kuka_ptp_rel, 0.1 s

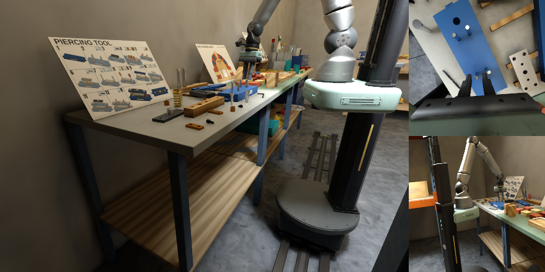R joints 9 15 -6 133 23 29 -82, 412 -64 907, 12 13 -98, 73 -68 0, 24. Torso joints 507. Base. Camera 421 1015 1020, 18 -91 -38, -98 -19 -3

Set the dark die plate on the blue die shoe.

PTP_REL {A1 -1.99, A2 0.12, A3 -0.68, A4 -2.03, A5 -1.81, A6 1.82, A7 -1.57}
